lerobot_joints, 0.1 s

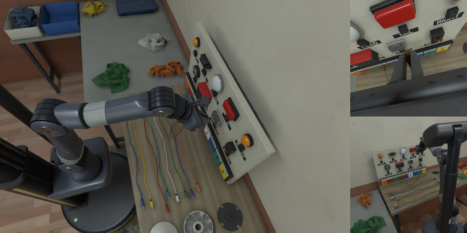R joints 14 18 53 11 66 -14, 616 -96 340, 70 1 -71, 0 -100 -1, 12. Torso joints 356. Base. Camera 394 -395 925, 17 49 -86, 96 -27 4
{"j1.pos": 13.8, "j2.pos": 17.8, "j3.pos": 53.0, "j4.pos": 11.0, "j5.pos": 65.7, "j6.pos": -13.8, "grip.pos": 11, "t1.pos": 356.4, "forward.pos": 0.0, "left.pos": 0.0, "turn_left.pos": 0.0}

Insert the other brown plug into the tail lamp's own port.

{"j1.pos": 12.3, "j2.pos": 22.8, "j3.pos": 46.0, "j4.pos": 10.4, "j5.pos": 67.4, "j6.pos": -12.5, "grip.pos": 0, "t1.pos": 356.4, "forward.pos": 0.1, "left.pos": 0.0, "turn_left.pos": 0.0}
